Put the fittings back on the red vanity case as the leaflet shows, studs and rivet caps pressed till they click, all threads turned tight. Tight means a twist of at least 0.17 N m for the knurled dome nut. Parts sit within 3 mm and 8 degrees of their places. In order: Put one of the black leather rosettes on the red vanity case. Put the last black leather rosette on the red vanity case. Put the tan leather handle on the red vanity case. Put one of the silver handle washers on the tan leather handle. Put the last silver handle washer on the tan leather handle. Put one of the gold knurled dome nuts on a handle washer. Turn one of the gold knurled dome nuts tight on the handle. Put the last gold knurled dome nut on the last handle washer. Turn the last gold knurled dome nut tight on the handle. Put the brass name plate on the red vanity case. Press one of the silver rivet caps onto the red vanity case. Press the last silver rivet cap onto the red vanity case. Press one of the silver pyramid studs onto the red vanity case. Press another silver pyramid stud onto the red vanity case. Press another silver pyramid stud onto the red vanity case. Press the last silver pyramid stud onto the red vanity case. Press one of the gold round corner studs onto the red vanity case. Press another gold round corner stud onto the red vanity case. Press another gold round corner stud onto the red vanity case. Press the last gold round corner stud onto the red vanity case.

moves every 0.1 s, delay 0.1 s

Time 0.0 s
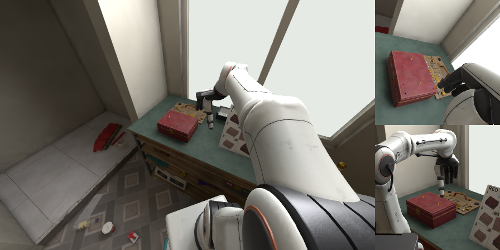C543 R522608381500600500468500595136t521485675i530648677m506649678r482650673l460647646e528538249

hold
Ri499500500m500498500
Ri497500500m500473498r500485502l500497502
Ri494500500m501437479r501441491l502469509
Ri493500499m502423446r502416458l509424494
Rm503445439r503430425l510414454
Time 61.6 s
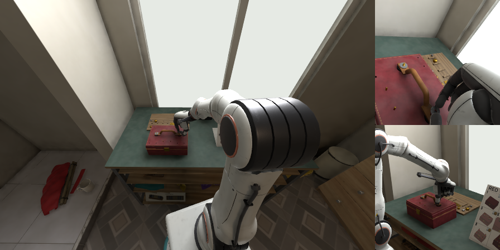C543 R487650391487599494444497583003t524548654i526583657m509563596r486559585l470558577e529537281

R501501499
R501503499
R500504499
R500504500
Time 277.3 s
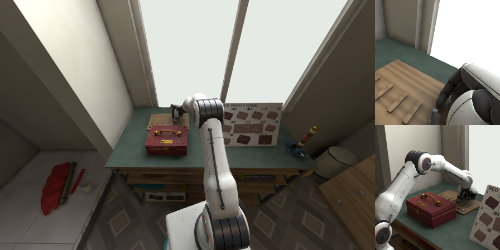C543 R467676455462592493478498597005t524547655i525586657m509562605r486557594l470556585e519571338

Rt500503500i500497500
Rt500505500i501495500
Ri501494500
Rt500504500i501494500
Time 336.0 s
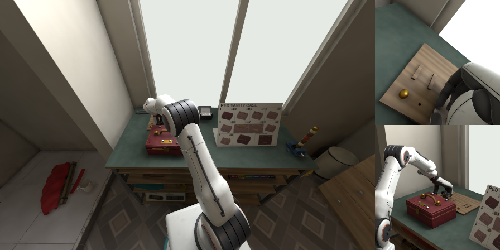C543 R446676431505599490504510599003t525549654i525585657m509562605r486557594l470556585e496565325

R501499500
Rt500505500i501495500
hold
Ri501495500
Rt500499500i500498500
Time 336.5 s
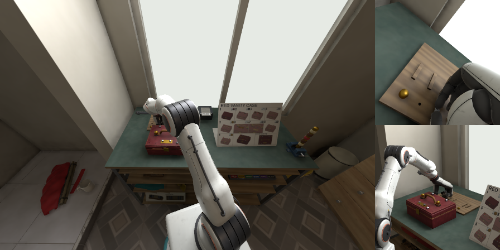C543 R446676431505599490504510599000t524552655i526581657m509562605r486557594l470556585e496565325

Rt500501498i500497498m500500499r500500499l500500499
Rt500504497i500496497m500500496r500500496l501500496
Rm500499495
Rt501505498i501496498m500500495r500500496l501501496
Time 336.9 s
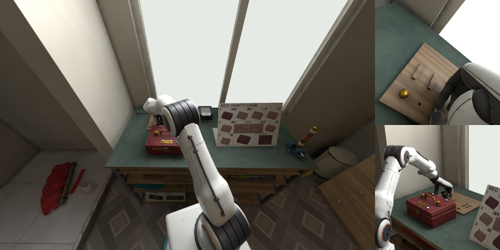C543 R446676431505599490504510599000t524551654i526580657m509562602r486557590l470556582e496565325

Rm500500495r500500496l501501496
Rm500500496r500501496
Rm500500496r500501496l500501497
Rm500500496r500501496l500501497
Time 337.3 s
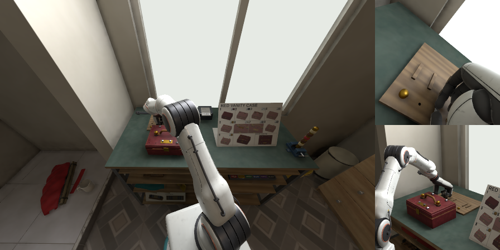C543 R446676431505599490504510599000t525551654i526580657m509561596r486558586l470557577e496565325

Rm500500496r500501496l500501497
R501494499m500500496r500501496l500501497
R501485499
R501477499500497500500m500501497r499502498l500501498
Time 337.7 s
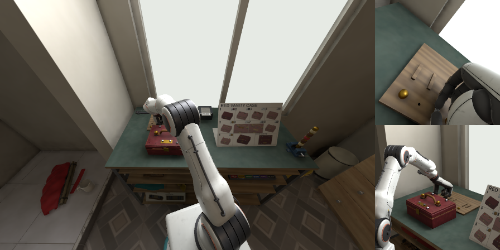C543 R446673431505599490504510599000t525551654i526580657m509562591r486559581l469558574e497564324

R501472499500491500500
R501469499500485500500m500502498r499502499
R501467496500483501500
R501469491500483501500
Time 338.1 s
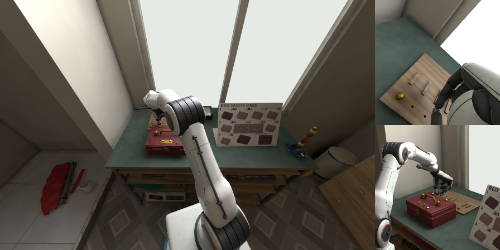C543 R446661431507599492485509598000t525551654i526580657m509564589r486561580l469559573e501559320

R502471485500483501500
R503476478499483501500
R503482472499483501500
R503488469499483501500
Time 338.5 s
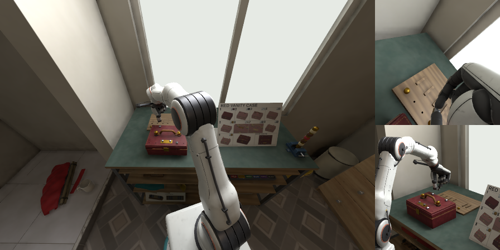C543 R446651422508599494459509591000t525551654i526580657m509564589r485561580l469559572e507551312

R503491468499483501500
R503492467499482500500
R503493467499482500500
R503493467498483501500
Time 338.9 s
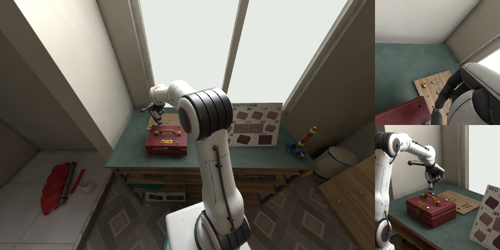C543 R447647409510599498436508577000t525551654i526580657m509564589r485561580l469559572e512545303

R504493467498483501500
R504493467498483501500
R503493466498483501500
R503493466498483500500
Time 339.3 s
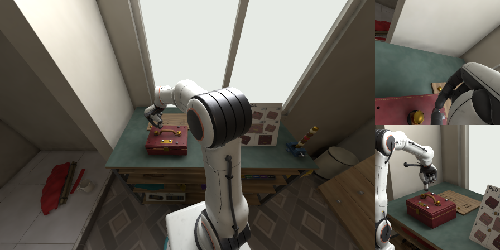C543 R449644395509600500419508558000t525551654i526580657m509564589r485561580l469559572e517541294

R503493466498482500500
R503493466498482501500
R503494467498483501500
R503499468498483500500
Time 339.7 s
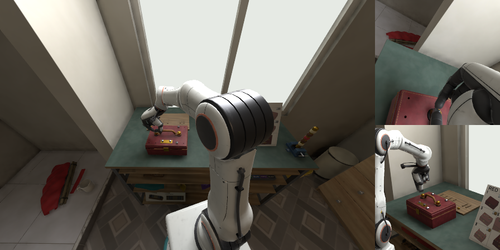C543 R450641381509600502406507534000t525551654i526580657m509564589r485561580l469559572e521538287

R502508473498484500500
R502515481498485500500
R502519491498489500500
R502520496498493500500
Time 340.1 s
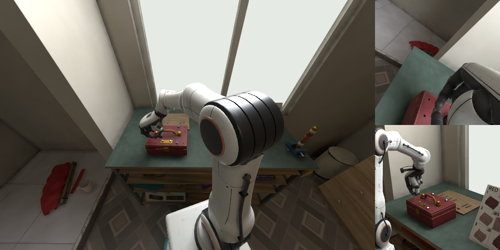C543 R450646373508600504401508513000t525551654i526580657m509564589r485561580l469559572e521538287

R501517498
R501510499
R501504499
hold
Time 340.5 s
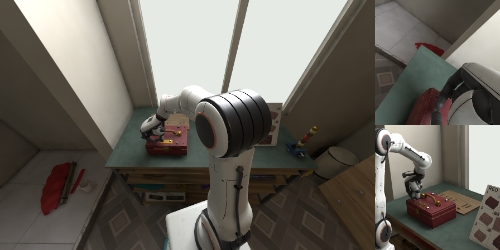C543 R450651373508600503401508510000t525551654i526580657m509564589r485561580l469559572e520539290

hold
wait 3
R501501500500500501500
R501503500
R501504499
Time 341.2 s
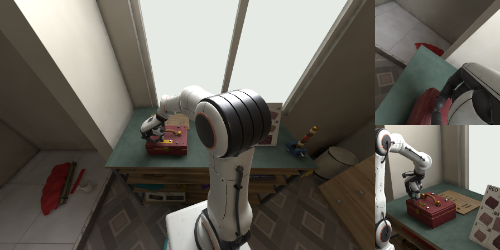C543 R450652373508600503401507510000t525551654i526580657m509564589r485561580l469559572e520539290

R500504499
R501504499
R501504499
R501503500
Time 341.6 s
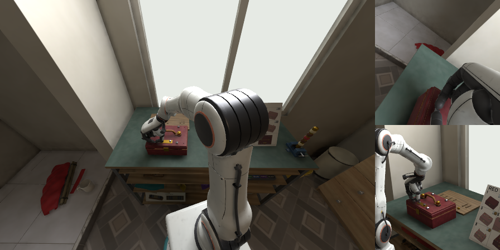C543 R450654373508600503401507510000t525551654i526580657m509564589r485561580l469559572e520539291

hold
R501499499
hold
hold
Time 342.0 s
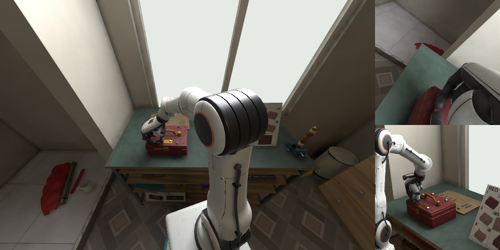C543 R450654373508600503401507510000t525551654i526580657m509564589r485561580l469559572e520539291

hold
hold
hold
R501502500t500506498i500494497m500500501
R501504500t501510496i502491495m500500502r500500501l501500501
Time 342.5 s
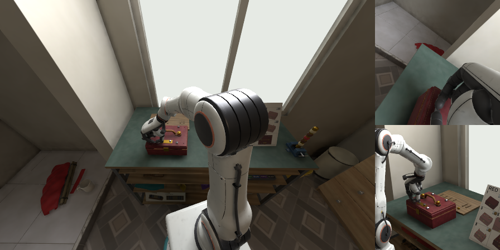C543 R450654373508600503401507510000t525551654i526580657m509564589r485561580l469559572e520539291

R501506499t501512495i502489495m500500501
R501507499t501513495r500501500
R501508499t501512495r500501499l500500499
R501508499i502489495m500500499
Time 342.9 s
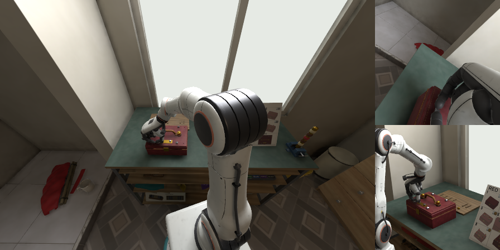C543 R450655373507600503401507511000t524551654i526580656m509564590r486561581l469559573e519539292

hold
hold
R502503499t500507498i500494498
R502499499t499500500i499500500m500500501
Rt500499500i500501500
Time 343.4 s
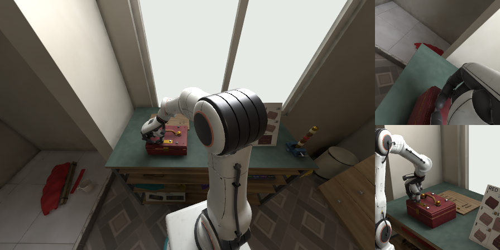C543 R450655373507600503401507511000t524551654i526580656m509564589r486561580l469559572e520539291

Rt500497500i500502500
R501499499t500496500i500503500
Ri500503500
Rt500499500i499504500m500499504r500498503l501498503
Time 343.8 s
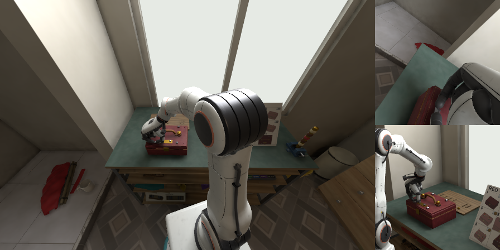C543 R450655373508600503401507510004t524548654i526583656m509564590r486561580l469559572e520539291

Rm500498509r500497505l500499505
Rm500498510r500495506l501496506
R501498500t501499500i500502500m500500509r500498508l501498507
R501491500t500499500m500500503
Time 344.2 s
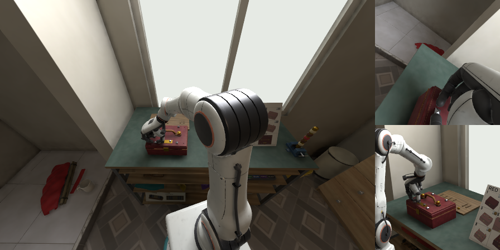C543 R450655372508600503401507510005t524547654i525586656m509561599r486557586l469556578e520539291

R500482501m499500503r500501505l501501504
R497474509500504501500m499500503r500500503l501500503
R493474520500507501500r500500503
R489487532500509501500
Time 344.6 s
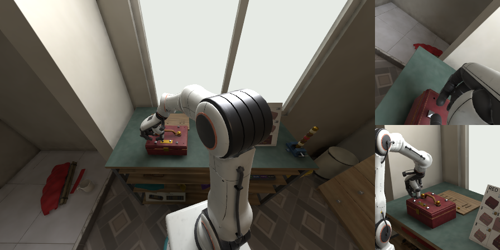C543 R449646376507600502401506514007t524546654i525588656m509561604r486557592l470556584e520539290

R485501542500511502500m500500501
R483509546500511502500
R483509546501510503500
R482509546502511503500
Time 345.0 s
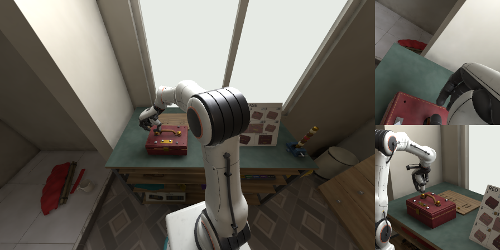C543 R442647393505600500405505529007t524546654i525588656m509561605r486557594l470555584e513545304

R483509545502511503500
R483509545502511503500
R483510546502511503500
R483512546502511503500
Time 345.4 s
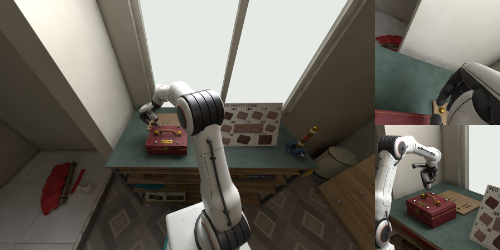C543 R433651413502600499411502545007t524546654i525588656m509561605r486557594l470555584e507555318

R484516543503511503500
R488524532503510503500
R492532521502509503500
R496534510502508502500
